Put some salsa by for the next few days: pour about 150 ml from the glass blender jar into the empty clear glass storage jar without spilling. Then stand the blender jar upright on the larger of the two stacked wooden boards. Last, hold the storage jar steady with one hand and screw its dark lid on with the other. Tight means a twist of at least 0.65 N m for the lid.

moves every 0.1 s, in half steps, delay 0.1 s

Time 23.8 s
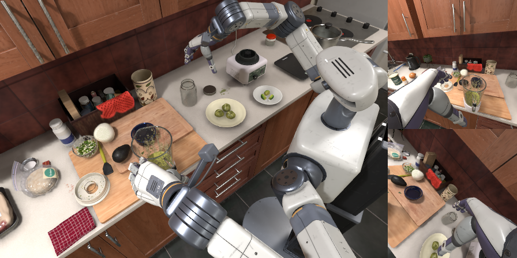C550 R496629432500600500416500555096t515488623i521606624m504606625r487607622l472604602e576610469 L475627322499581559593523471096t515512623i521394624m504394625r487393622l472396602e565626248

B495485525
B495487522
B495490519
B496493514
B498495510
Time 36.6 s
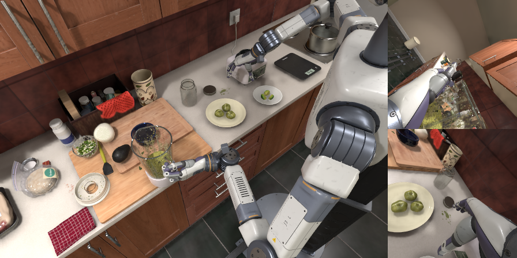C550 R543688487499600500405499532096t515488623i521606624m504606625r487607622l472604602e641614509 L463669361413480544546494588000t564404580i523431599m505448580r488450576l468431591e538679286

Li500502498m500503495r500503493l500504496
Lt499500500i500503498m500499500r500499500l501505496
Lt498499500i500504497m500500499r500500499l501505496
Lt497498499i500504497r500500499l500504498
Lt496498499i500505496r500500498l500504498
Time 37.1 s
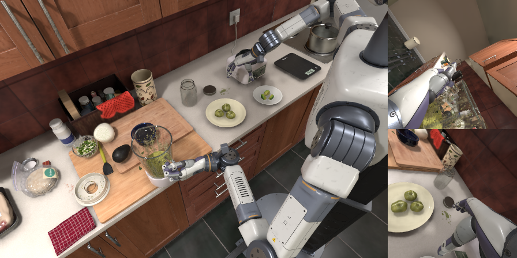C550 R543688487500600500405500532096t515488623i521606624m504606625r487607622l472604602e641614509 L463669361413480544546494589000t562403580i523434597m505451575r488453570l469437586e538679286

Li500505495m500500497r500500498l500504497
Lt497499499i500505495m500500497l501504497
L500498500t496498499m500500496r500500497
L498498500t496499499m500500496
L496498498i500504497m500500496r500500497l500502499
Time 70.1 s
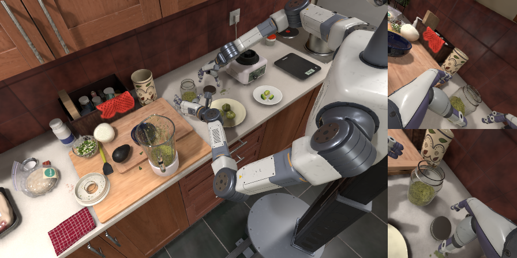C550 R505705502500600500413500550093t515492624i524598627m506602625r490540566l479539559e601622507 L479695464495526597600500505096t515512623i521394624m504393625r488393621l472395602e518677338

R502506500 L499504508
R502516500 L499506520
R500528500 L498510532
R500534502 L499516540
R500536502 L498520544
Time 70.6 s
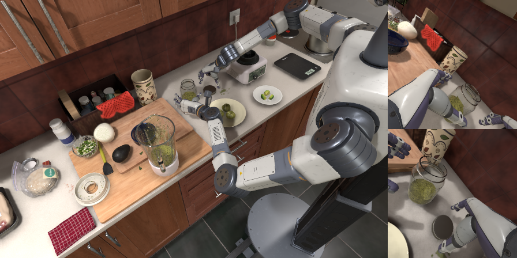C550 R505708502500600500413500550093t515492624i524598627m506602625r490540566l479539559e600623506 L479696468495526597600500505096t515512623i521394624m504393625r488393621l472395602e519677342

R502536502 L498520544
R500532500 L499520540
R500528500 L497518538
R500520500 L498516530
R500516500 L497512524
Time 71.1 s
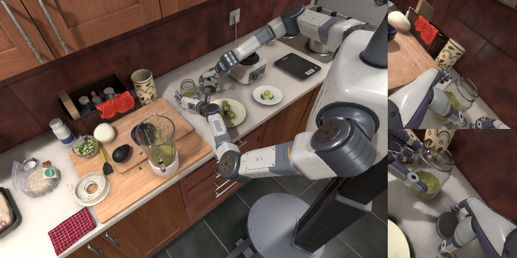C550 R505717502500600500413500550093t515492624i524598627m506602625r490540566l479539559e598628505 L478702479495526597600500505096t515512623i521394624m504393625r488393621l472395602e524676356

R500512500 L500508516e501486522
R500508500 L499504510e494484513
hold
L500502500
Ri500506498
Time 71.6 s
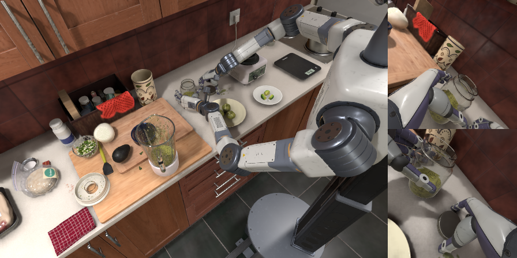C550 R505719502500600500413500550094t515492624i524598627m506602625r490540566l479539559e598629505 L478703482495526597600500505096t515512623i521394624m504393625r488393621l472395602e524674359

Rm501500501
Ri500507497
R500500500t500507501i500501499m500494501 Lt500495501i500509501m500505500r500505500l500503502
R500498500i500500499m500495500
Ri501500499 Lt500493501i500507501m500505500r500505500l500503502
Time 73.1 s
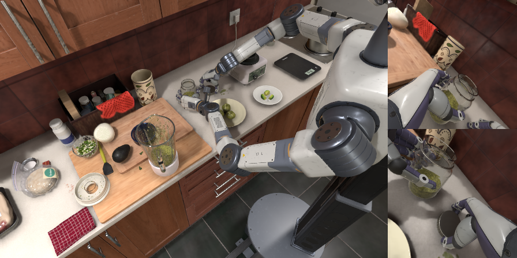C550 R505718502500600500413500550073t515507624i524601626m506588625r490540566l479539559e598629505 L478703482495526597600500505076t515499624i521408626m504408625r488408621l473411609e524674359

Rt503545489i499478503m500477495r500500497 Lt503452492i500524499m500513499r500507500l500499500
Rt502539491i499484502m500474495r500500497l501500497 Lt503453491i500526498m500514498l500501500
Rt502541488i499483500m500469493r500500497
Rr500500497l500501498
R500498500r500500497l500500498 Lm500514499r500508500
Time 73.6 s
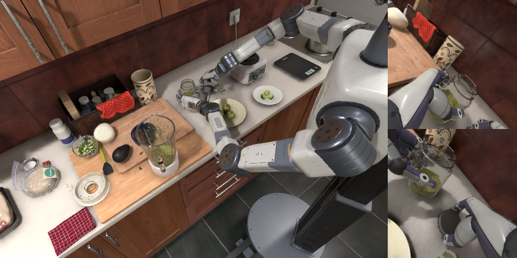C550 R505718502500600500413500550063t516512625i523590628m506590625r490540561l479540555e598629505 L478703482495526597600500505074t515497624i521408625m504408625r488408621l473411609e524674359

R500488500500498500500t502542488i499485500l500500498
R500472500500494500500r500501497l500501498
R500448500500490500500
R500426500500486500500
R500408500500484500500r499501499l500501499 L500500500
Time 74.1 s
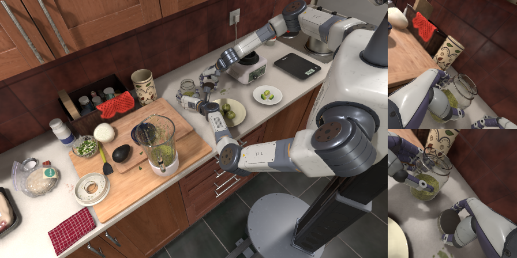C550 R505709502500600500410500544063t516512625i524590627m506590625r490541557l478541552e601623507 L478703482495526597600500505074t515497624i521408625m504408625r488408621l473411609e524674359

R500398500500482500500
R498396498500482500500
R495400495498480500500r500502499
R476412483498478500500e496454500
R455424470500476500500
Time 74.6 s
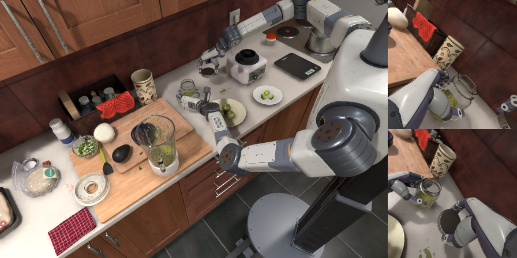C550 R504683501500600500404500529063t516512625i524590627m506590625r490543556l478542551e605611509 L478703482495526596600501505074t515497624i521408625m504408625r488408621l473411609e524674360

R435450456500478500500
R422476446500480500500
R415490441500480500500
R416498443500482500500
R436506452503484508500
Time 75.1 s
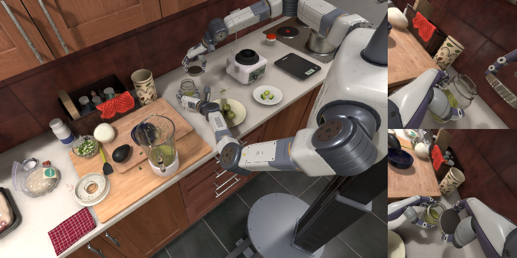C550 R485676488500600500401500510063t516512625i524590627m506590625r490543556l478542551e588609502 L478703482495526597600500505074t515497624i521408625m504408625r487408621l473411609e524673360

R462518463508486515500
R490522481510490519500
R507524491508492519500
R510518499504496515500
R506514499503498510500
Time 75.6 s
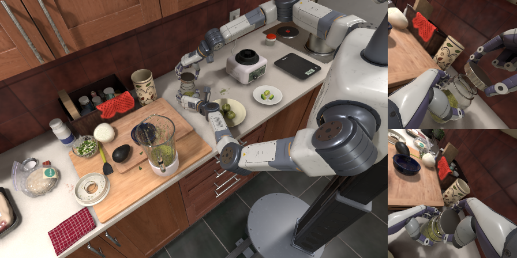C550 R481681483486599506401486501063t516512625i524590627m506590625r490543556l478542551e587613502 L478703482495526596600501505074t515497624i521408625m504408625r487408621l473411609e524673360

R502506498
hold
hold
hold
R500504500
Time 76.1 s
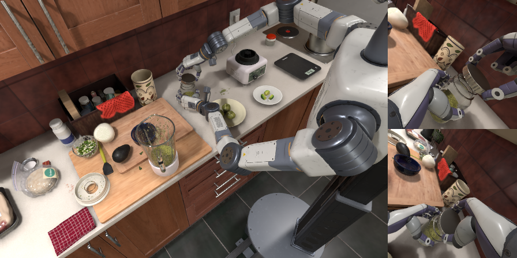C550 R481682483484598506401484501063t516512625i524590627m506590625r490543556l478542551e588614503 L478703482495526596600500505074t515497624i521408625m504408625r487408621l473411609e524673360

R500508500
R500514500
R500516500
R500516500 Lt501454492i499526499r501508500
R498512502
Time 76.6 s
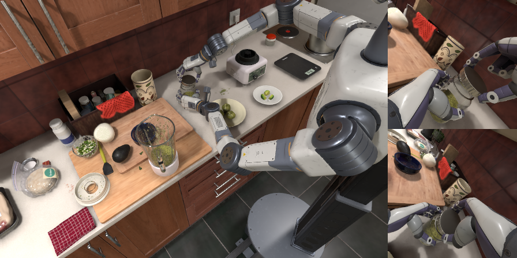C550 R481685483484598506401484501063t516512625i524590627m506590625r490543556l478542551e588616503 L478703482495526596600500505074t515497624i521408625m504408625r488408621l473411609e524673360

R492506503
R489504505
R490504503499500494500
R492504503495500489500e477480491
R492504503494500485500
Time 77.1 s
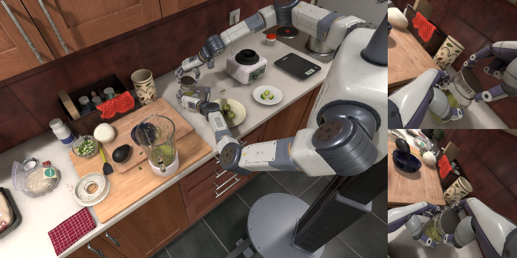C550 R479686484487599505401487501063t516512625i524590627m506590625r490543556l478542551e585615501 L478703482495526597600500505074t515497625i520408625m504408625r488408621l473411609e524674359

R494504503494500483500
R494504499494500483500
R498504500494500485500
R502502498t501542487i499486500
R504500499
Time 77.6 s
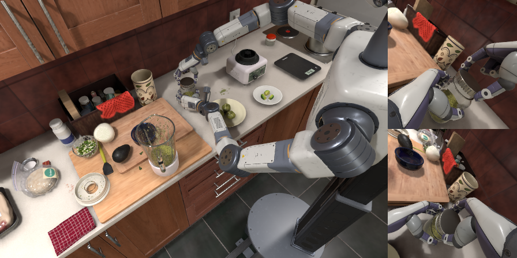C550 R479687484500600500400500502063t516512625i524590627m506590625r490543556l478542551e580613498 L478703482495526597600500505074t515497625i520408625m504408625r488408621l473411609e523675359

hold
hold
hold
R500502500500504500500
R500504500500510500500
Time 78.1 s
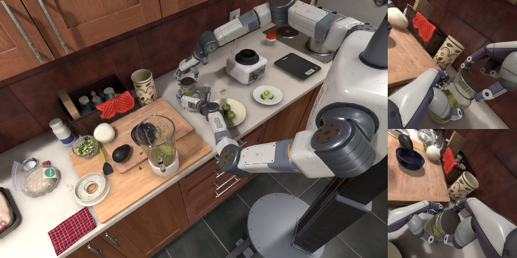C550 R479688484500600500400500503063t515512624i524590627m506590625r490543556l478542551e580613499 L478703482495526597600500505074t515497625i520408625m504408625r488408621l473411609e523675359

R500506500500528500500
R500506500500548500500
R500506498500570498500
R500506498500586498500
R500506500500596500500
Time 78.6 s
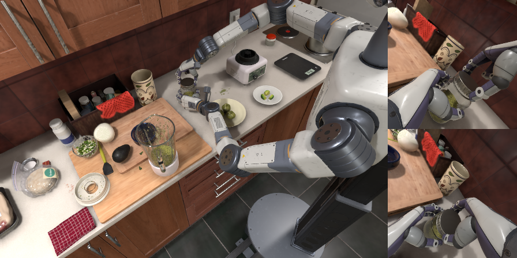C550 R479689483500600500412500548063t515512624i524591627m507590625r490543556l478542551e576612495 L478703482495526597600500505074t515497625i520408625m504408625r488408621l473411609e523675359

R500506502500598500500
R500506502500602500500
R501508504500602498500
R501506504500600498500t503542488
R504508502498602498500
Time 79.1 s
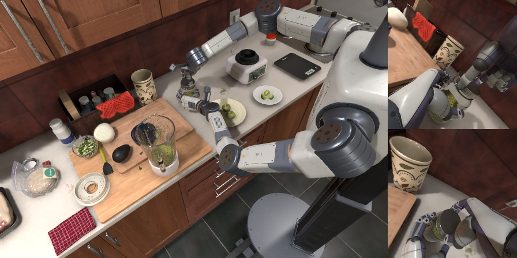C550 R479689483499600500479500598063t515512624i524590627m507589625r490543556l478542551e560615482 L478703482495526597600501505074t514497624i521408625m504408625r488408621l473411609e523675359

R504508502500600498500
R504508502500590498500
R504506502500564498500
R504506502498534498500
R505506505498514498500 Lt504454492
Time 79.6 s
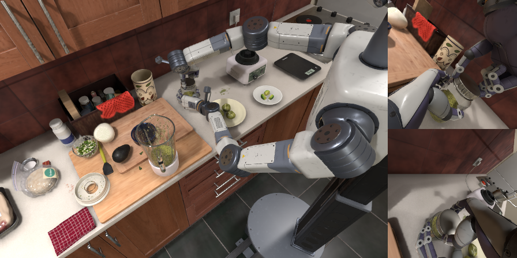C550 R478689483499600501541500591063t516512624i524590627m507589625r490543556l478542551e549621465 L478703482496526597600501504074t514498624i521408625m504408625r488408621l473411609e524675359

hold
hold
hold
R500502502500500500500t501537491i499488501m499475495
R501504504t500516498i499495500m500489499
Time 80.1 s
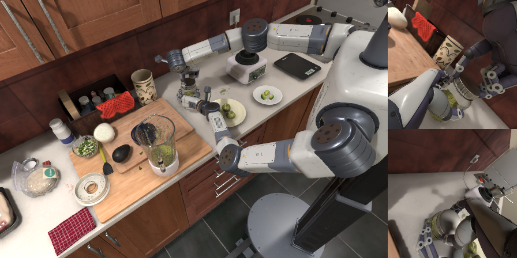C550 R479689483500600501543499590063t517511624i524590627m507589625r490543556l478542551e549622464 L479703482496526597600501504074t514498624i521408626m504408625r488408621l473411609e524675359

R503504506498498500500t500499500i500501500m500501500
R503504506t500498500i500503500m500503500
R501502506t499497500i500505501m500505500
R499500506498492500500t499485499i500509499m500511500r500499504l501498502
R500500504498462500500t498486499i500510498m500506500l500499502
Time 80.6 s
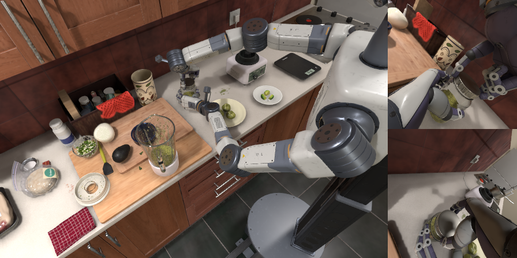C550 R479689484500600500541500591079t517502624i524596627m507595626r490542557l478541552e549621465 L478703482495526597600501505074t515497625i520408625m504408625r488409621l473411609e523675359

R500498502500428500500t498491500i500506499m499502500r500497504l500498505
R500498502500404500500t499501501i500500499r500499505
R502500500498394500500t500504501i500497500r500499505
R500500500498388500500t500504500i500495500r500500504l501500502
R500500500498386502500
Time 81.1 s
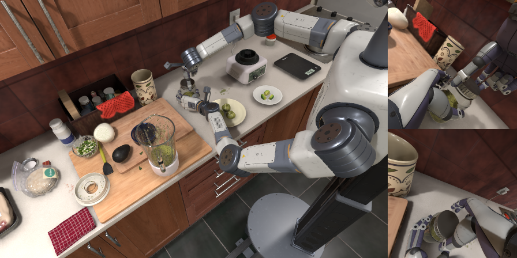C550 R479689484501600500463500593087t516496625i524598626m506597626r490540565l478539557e563614485 L478703482495526596600501505074t515497625i520408625m504408625r488409621l473411609e523675359

R500500500498386502500l500500502
R500500500498388502500r500500501l500500502
R498500500500400502500i500501500e548490534
R498500500500416502500
R498500500498428500500
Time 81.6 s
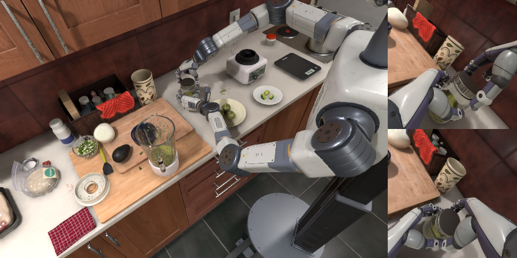C550 R479689484500600500404500528085t515497624i524597626m506597626r490540566l478539559e578611497 L478703482495526596600501505074t515497625i520408625m504408625r488409621l473411609e524675359

R498500502498442500500
R498498502500466502500
hold
hold
hold
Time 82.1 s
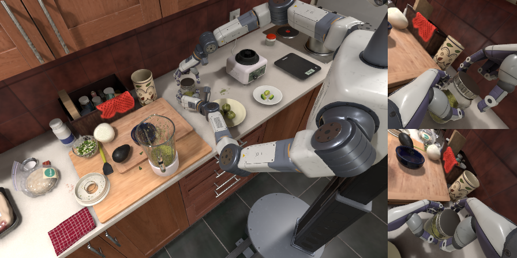C550 R479688484500600500400500501085t515497624i524597626m506597626r490540566l478539560e580613498 L478703482495526597600500505074t515497625i520408625m504408625r488409621l473411609e524675359

R498502500t500506500i500496500m500495500
R498504500
R500504500t500506500i500496500m500495500
Rt500505500i500496500m500495500
Rt500505500m500495500
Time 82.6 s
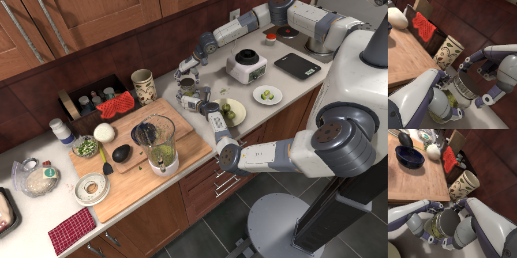C550 R479689484500600500400500501073t515504624i524592626m506591626r490540566l478539560e580613498 L478703482495526597600501505074t515498625i520408625m504408625r488409621l473411609e524675359

Rt500505500i500501500m501500500
Rt500505500m500501500
Rt500505500 Lm501514499r499508501
Rt500506500i499497500m500496499
Rt501522497i499488500m500487498r500500497l501500498
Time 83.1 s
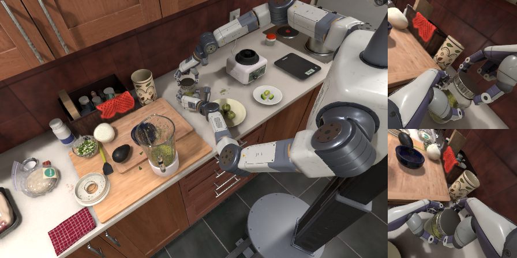C550 R479689484500600500400500501068t515510624i524593626m506591625r490540566l478539560e580613498 L478703482495526597600501505074t515498625i520408625m504408625r487409622l473411609e524675359

Rt502538492i498479500m500479497 Lr500507500
Rt503543488i498477499m500477496r500500497l501500497
Rt503544487i498476498m500475495r500500497
Rr500500497l501500498
Rr500500497l500500498
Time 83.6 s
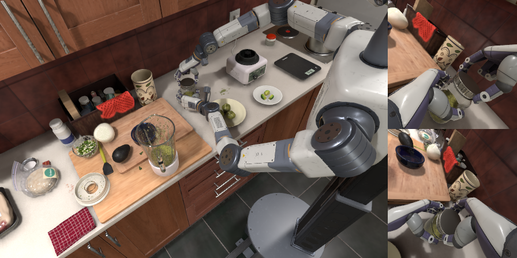C550 R479689484500600500400500501063t516512624i524590625m506590625r490540562l479539556e580613498 L478703482495526596600501505074t515498625i520408625m504408625r487409622l473411609e524675359

Rr500500497l500500498
hold
R500502500500512500500r500501497l500501498
R500504500500536500500
R500506500500562500500
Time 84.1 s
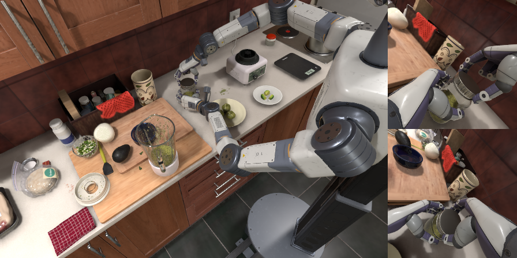C550 R479689484500600500401500512063t515512624i524590625m506589625r490541558l479540553e579612498 L478703482495526596600501505074t515497625i520408625m505408625r487409622l473411609e524675359

R500506500500582500500r500501499l500501499
R498506502500594500500
R498506504500600498500
R500506504502602498500t503545486r499501499l500501499
R500506504502602498500
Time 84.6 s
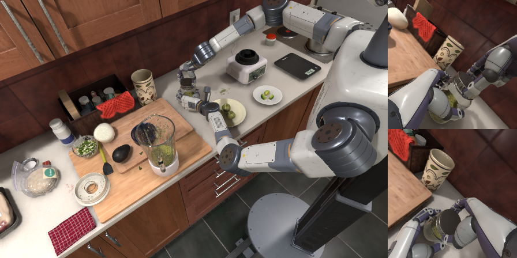C550 R479689484500600499438501579063t515511624i524589625m506588625r490542557l478542551e568612490 L478703482495526597600501505074t515497625i520408625m505408625r487408622l473411609e524675360

R501506504502602498500
R501506504502600498500
R501506504502600498500
R501506504500596498500
R504506502500578498500
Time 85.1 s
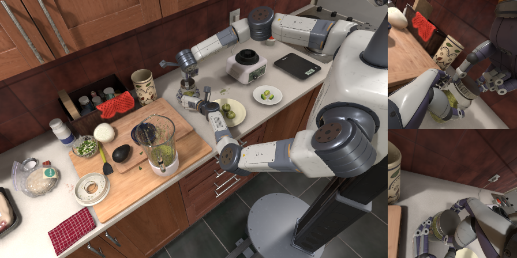C550 R478689484499600499520501598063t515510624i524588625m506588625r490542556l478542551e553618472 L478703482495526597600501505074t515498625i520408626m505408625r487409622l473411609e524675360

R504506502500554498500 Lt502454492r501507500
R506506503500528498500
R505506505500510498500
hold
R503506504
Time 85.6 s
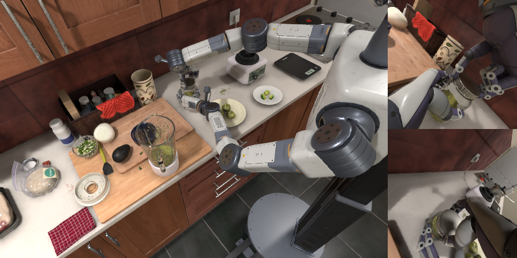C550 R478689484499600500544501590063t515510624i524588625m506588625r490542556l478542551e548621464 L479703482496526597600501504074t515498624i521408626m505408625r488409622l473411609e524675360

R500500500500500500500t504540490i498483499m499481497r500501500
R500502502t501517498i499493500m500492499
R501504504500500498500t500499500i500501500m500501500r500499500
R503504504500498496500t500498500i500503500m501503500r500499500
R504502502t500497500i500505500m500505500
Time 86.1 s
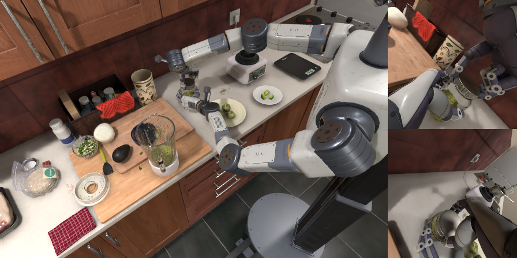C550 R478689484500600500543500590069t515505624i524589625m506589625r490542556l478542551e548621463 L478703482495526597600500505074t515498625i521408626m505408625r488409622l473411609e524675359

R502500500500498498500t500486499i500513500m500514500r500500503l500498503
R500500500500496498500t500487499i500508500m500509500r500499503l500499503
R498500500500470498500t500492500i500501500m500502500r500499507l501498505
R498498500500436500500t500501501l501500503
R502498500498412500500t500504501l500500503
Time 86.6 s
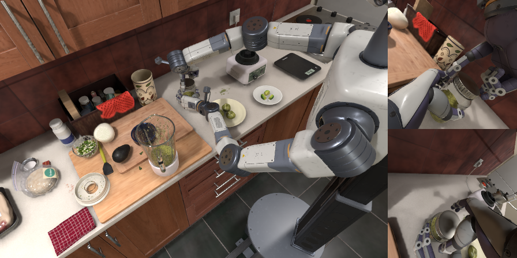C550 R478689484501600501523499597090t515493624i524597626m506597625r490540563l478540556e552619470 L478703482495526597600500505074t515497625i521408626m505408625r488408622l473411609e524675359

R502498500498402500500t500504500r500500502l500500502
R502500500498398500500r500500502
R500500500498398500500t500501500r500500502
R500502500498398500500l501500501
R498500500498396502500
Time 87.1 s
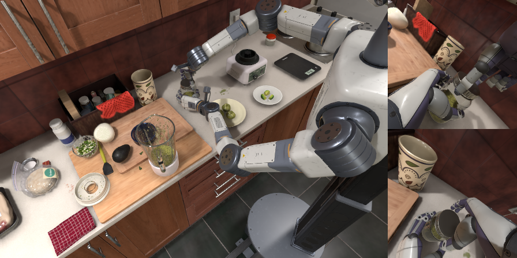C550 R479689484502600501439500579085t515497624i524597626m506597625r490541566l478540558e568612489 L478703482495526597600500505074t515497625i521408626m505408625r488408622l473411609e524675359

R500500500498402502500
R500500500498410500500l500499501
R498500500498422500500e526490517
R496500501498452502500
hold
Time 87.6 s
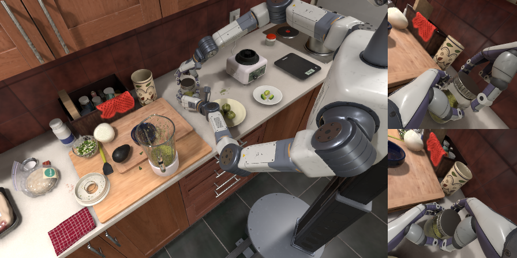C550 R479689484501600501402501520085t515497624i524597626m506597625r490541566l478539559e577610497 L478703482495526596600500505074t515497625i521408626m505408625r488408622l473411609e524675359

R500500500
hold
hold
R500502500t500505500i500497500m500495500
R500504500
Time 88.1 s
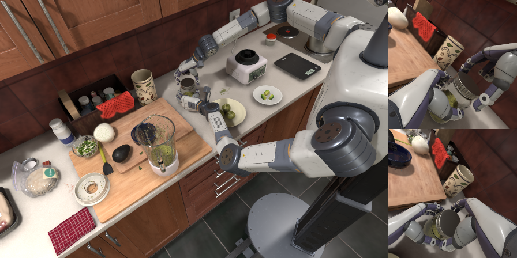C550 R479689484501600500402500519085t515497624i524597626m506597625r490541566l478539559e577610497 L478703482495526596600500505074t515497625i521408626m505408625r488408622l473411609e524675359

Rt500505500i500497500m500495500
Rt500505500i500497500m500495500
Rt500505500i500497500m500495500
Rt500505500i500497500m500499500
Rt500504500i500497500
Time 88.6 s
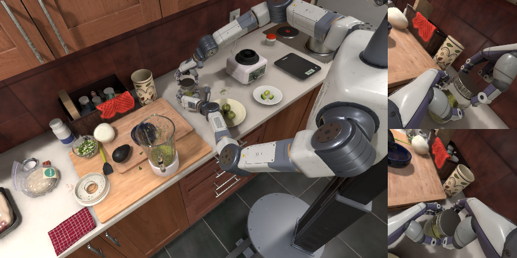C550 R479690484501600500402500519070t515506624i524591626m506590625r490541566l478539559e577610497 L478703482495526596600500505074t515497625i521408626m505408625r488408622l473411609e524675359

Rt500504500i500497500m500501500
R500500500t500501500i500501500m500499500
Rt501516499i499493500m500491499r500500499l501500499
Rt502533495i498484500m500482498r500500497l501500497
Rt503544489i498477499m500477496
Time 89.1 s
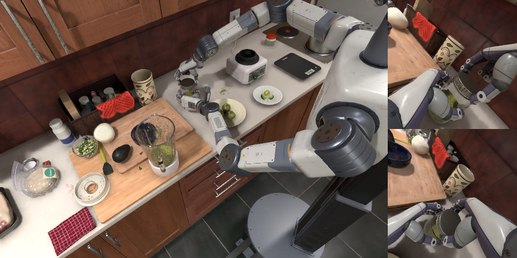C550 R479690484501600500402501519065t515510624i524590626m506589625r490540565l479539558e577610497 L478703482495526596600500505074t515497625i521408626m505408625r488408622l473411609e524675359

Rr500500497l501500497
Rt503544487i498476498m499476495r500500497
Rl500500498
Rr500500497l500500498
hold
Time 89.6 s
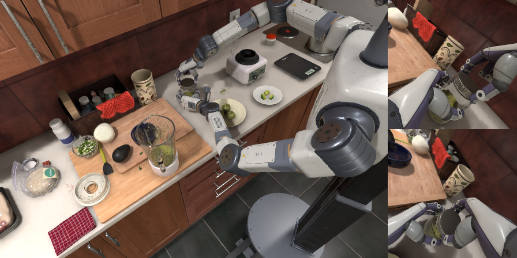C550 R479690484501600500402501519063t516511624i524589626m505588625r490540560l479539554e577610497 L478703482495526596600500505074t515497625i521408626m505408625r488408622l473411609e524675359

R500502500500512500500r500501497l500501498
R500504500500534500500
R500506500500552498500
R500506502502562498500r500501498l500501499
R500506502502564500500
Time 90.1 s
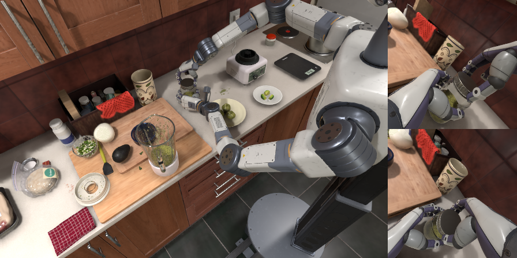C550 R479690484501600500413501549063t516510624i524589626m505588625r490541557l478540552e574610494 L478703482495526597600500505074t515497625i521408626m505408625r488408622l473411609e524675359

R500506502502564500500
R500508504500566498500t502544487i498477498m501477495r499501499l500501499
R500506504500566498500
R500506502502566498500
R502508502502566498500
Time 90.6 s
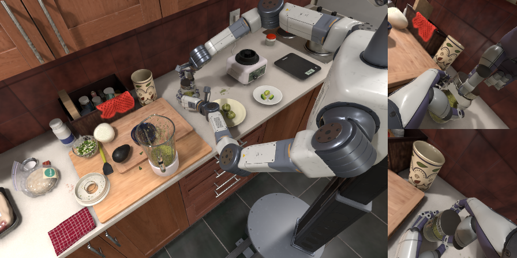C550 R478690484500600500452500588063t513510624i525588626m507588625r490542556l478542551e564612486 L478703482495526597600500505074t515497625i521408626m505408625r488408622l473411609e524675360

R501508504500566498500 Lt503454492m499514499
R503506504500566498500t507545487r500501500
R503506504502566498500
R504508502502568498500t515545488i496480498m497476495
R504508500500560498500t522545488i495481498m496474495
